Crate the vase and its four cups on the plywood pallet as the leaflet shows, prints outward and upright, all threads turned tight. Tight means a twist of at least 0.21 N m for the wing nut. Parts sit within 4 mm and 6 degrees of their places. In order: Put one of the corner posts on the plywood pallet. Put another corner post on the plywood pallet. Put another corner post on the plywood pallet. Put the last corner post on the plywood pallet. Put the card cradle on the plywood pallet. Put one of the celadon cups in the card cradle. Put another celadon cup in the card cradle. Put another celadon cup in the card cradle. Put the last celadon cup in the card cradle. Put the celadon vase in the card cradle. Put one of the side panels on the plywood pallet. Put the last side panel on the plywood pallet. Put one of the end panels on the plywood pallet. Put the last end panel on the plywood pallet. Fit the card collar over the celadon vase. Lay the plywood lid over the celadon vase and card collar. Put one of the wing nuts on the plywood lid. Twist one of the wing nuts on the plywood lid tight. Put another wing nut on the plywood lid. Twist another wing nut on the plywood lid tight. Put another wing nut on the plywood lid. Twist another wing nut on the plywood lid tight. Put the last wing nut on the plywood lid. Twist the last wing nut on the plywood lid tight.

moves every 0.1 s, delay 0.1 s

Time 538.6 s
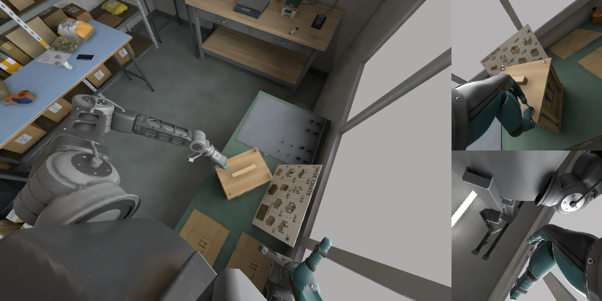C568 R546576225532429562469430436096t515488623i521606624m504606625r487607622e509634128 L490698306497600501405497530005t518468606i518438608m507457574r490460566e393602318 E545569

L500500500500465500500e480518472
L500500500500463500500
L499501500500461500500
L500501501500456500500
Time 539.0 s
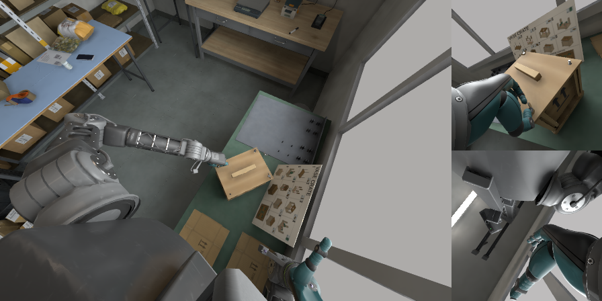C568 R545576225532429562469430436096t515488623i521606624m504606625r487607622e509633128 L490698305497600499402496479005t518468606i518438608m507457574r490460566e385611305 E545569

L500501501500447500500
L498505501500452500500
L498510500501473500500
L500511501502505501500
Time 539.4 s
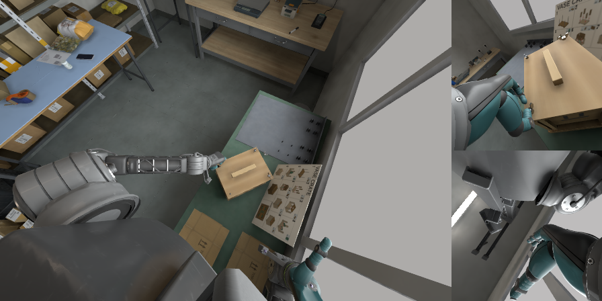C568 R550574227532429562469430436096t515488623i521606624m504606625r487607622e512631131 L494698308499600497430497429005t518468606i518438608m507457574r490460566e389623284 E545569

L503507499501537500500
L502502500501551500500
L500500502500549500500
L500500500500544500500
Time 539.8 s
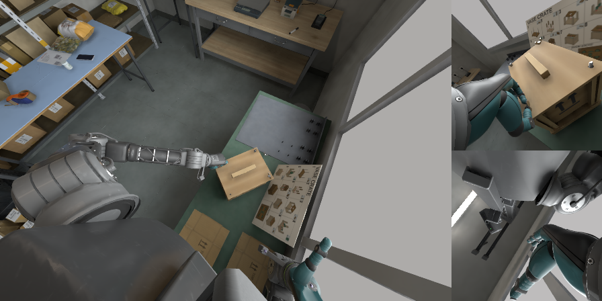C568 R546576225532429562469430436096t515488623i521606624m504606625r487607622e509633128 L490702305497600500402497478006t519468606i518438608m507457574r490460566e386614303 E545569

L500499501500540500500t499500500
L499499501500536500500
L500500501499533500500t498499500i500500499
L500500501500532500500
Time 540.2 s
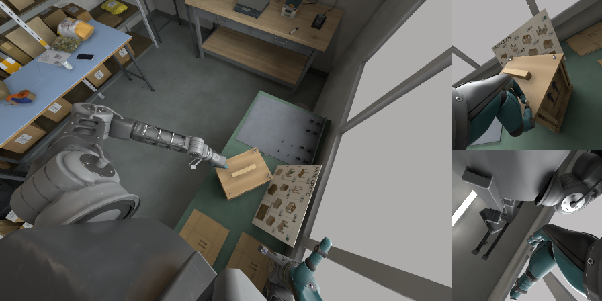C568 R546576225532429562469430436096t515488623i521606624m504606625r487607622e508633128 L490702305497600502403497524006t519468606i518438608m507457574r490460566e392605316 E545569

L500500501500535500500i500501499
L501499500500539500500t498500500
L502499500499543500500i500501500
L501499499499549500500
